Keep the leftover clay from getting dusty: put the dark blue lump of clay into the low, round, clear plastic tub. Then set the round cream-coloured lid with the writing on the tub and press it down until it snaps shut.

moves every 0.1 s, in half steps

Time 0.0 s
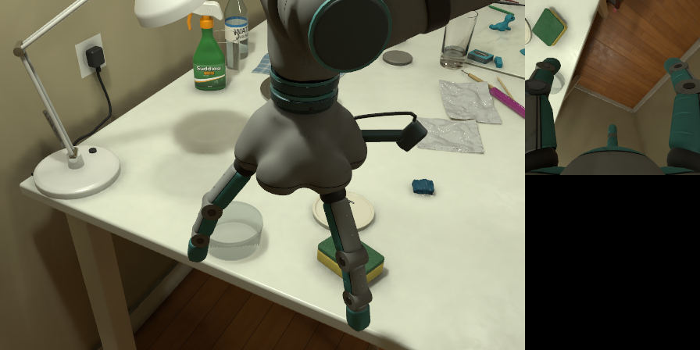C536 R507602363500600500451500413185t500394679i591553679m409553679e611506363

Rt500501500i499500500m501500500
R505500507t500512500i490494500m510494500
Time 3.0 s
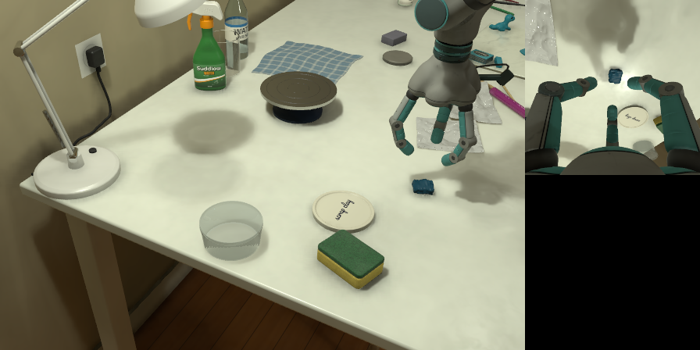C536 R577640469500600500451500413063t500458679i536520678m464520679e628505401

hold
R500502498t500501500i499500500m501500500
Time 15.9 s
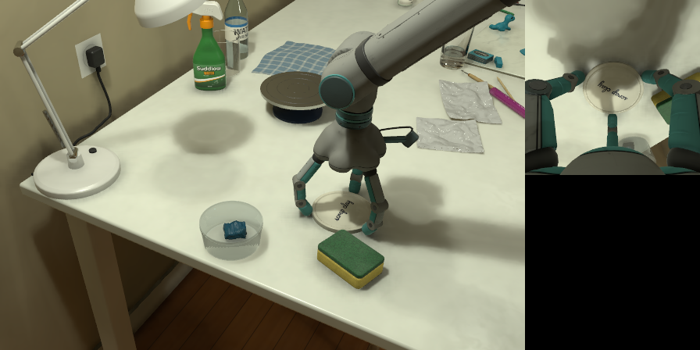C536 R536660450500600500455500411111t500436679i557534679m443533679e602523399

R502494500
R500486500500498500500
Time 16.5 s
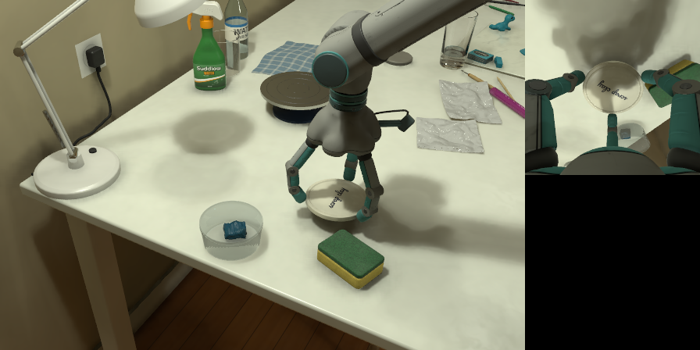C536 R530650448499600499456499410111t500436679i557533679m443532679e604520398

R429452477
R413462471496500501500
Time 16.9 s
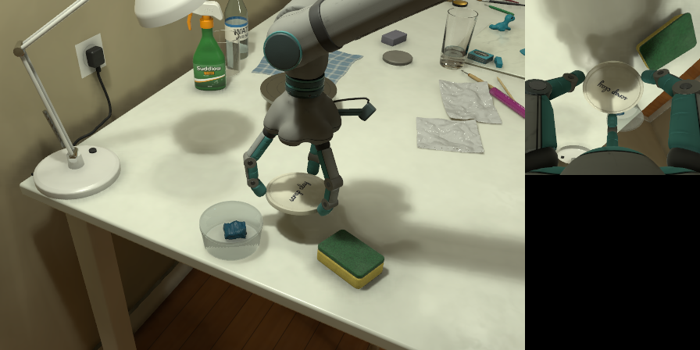C536 R511643442499600496456497410111t500436679i557533679m443532679e597525396

R400490466
R402494467
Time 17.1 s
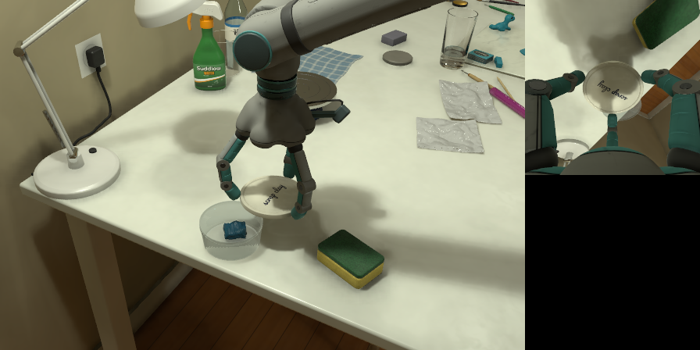C536 R500641438499600496456496410111t500436679i557533679m443532679e591530395

R413498469496500503500
R429500477
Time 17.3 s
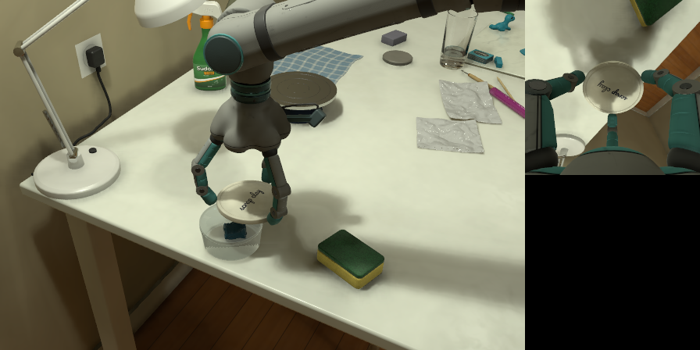C536 R491641435499600495456495411111t500436679i557533679m443532679e585538394

R450500483
R470500489498500502500
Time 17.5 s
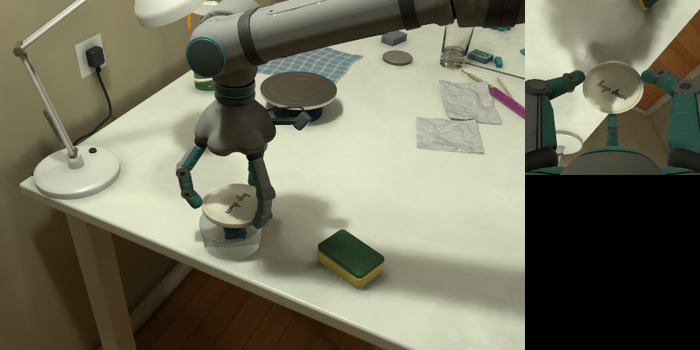C536 R487642433498600494456494411111t500436679i557533679m443532679e582543393

R485500497
hold
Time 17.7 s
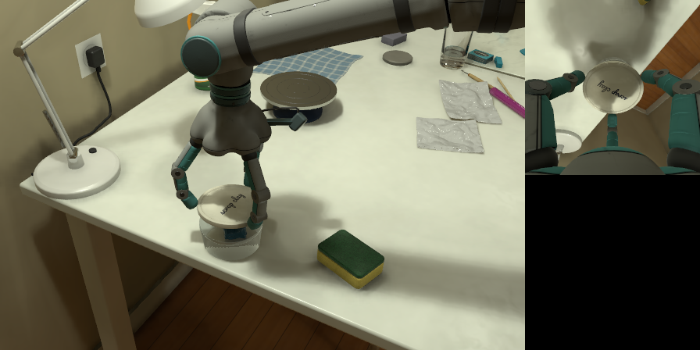C536 R485642433498600494456494411111t500436679i557533679m443532679e581545393

hold
hold
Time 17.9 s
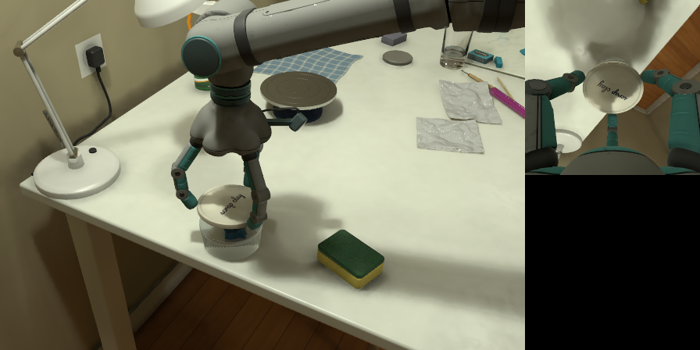C536 R485642433498600494456493411111t500436679i557533679m443532679e581545393

R500508500498500500500
R500518502
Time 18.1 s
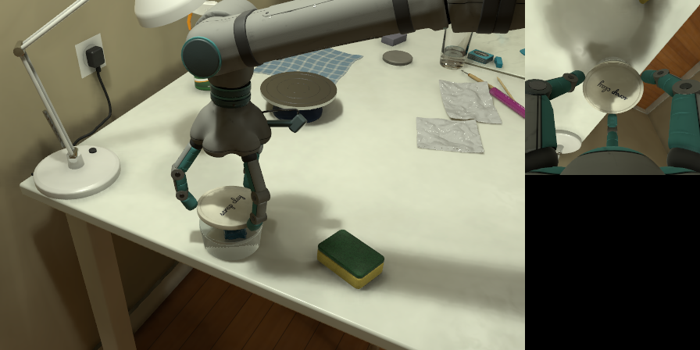C536 R485643433498600493456493411111t500436679i557533679m443532679e581545394

R502522502
R500520500
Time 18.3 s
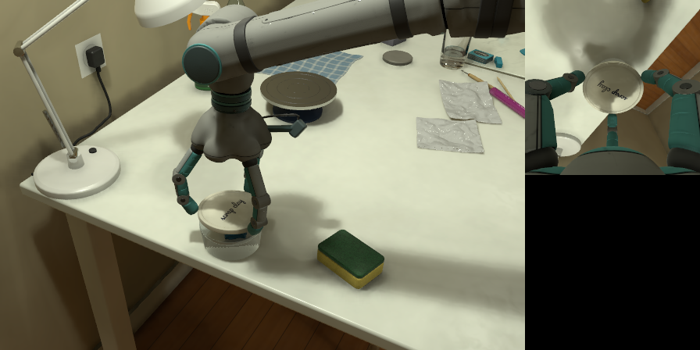C536 R486645433498600493456493411111t500436679i557533679m443532679e581546394

R500516500500500502500
R500512500
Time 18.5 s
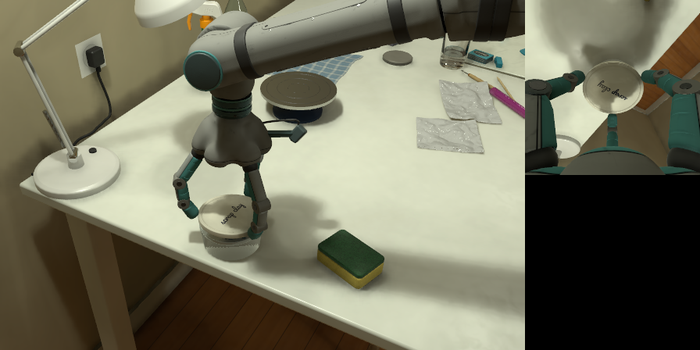C536 R485647433497600493456492411111t500436679i557533679m443532679e580547394

R497504496
R499502492
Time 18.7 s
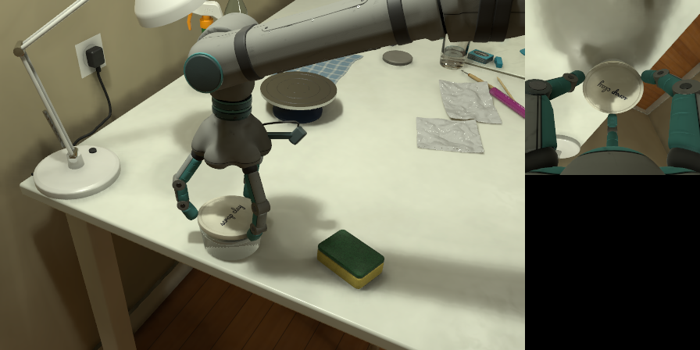C536 R485647432497600493456492411111t500436679i557533679m443532679e580547394

R499500492
R499500494502500500500
